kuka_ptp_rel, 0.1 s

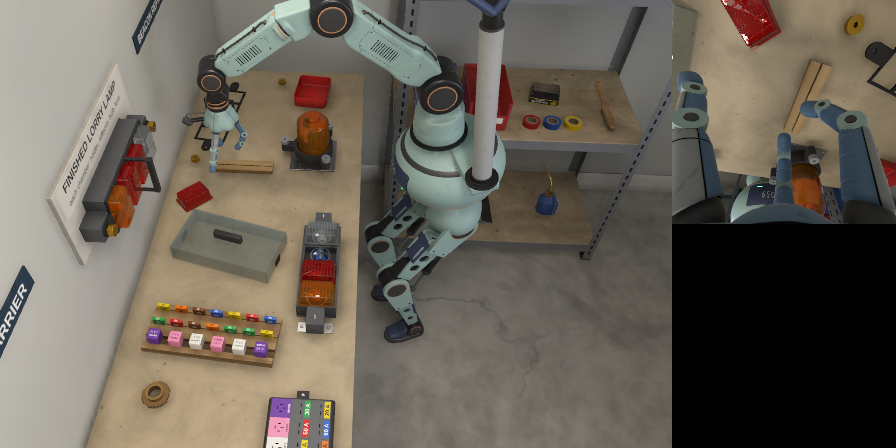R joints 8 37 81 1 56 111, 559 -78 136, -2 -1 -100, -49 -87 1, 88, tips 0 -97 140, 26 15 147, -26 15 147. Torso joints 271. Base. Camera 539 1276 1323, -14 -64 -76, -98 22 0

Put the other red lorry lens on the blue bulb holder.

PTP_REL {A1 -0.59, A2 1.90, A3 -2.84, A4 -0.16, A5 0.72, A6 8.32}
GRIP(87.7)
